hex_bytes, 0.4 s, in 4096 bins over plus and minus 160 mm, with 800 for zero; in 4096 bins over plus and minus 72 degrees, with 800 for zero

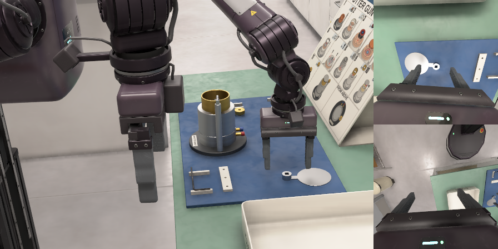R -68 358 616, 0 100 0, 4 0 100, 110. L 170 624 1052, 0 100 0, -100 0 7, 74. Base. Camera 672, -3 44 90, 100 7 0

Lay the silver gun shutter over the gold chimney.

8008008008008008000007F58068A37FD7FE802B15800800800
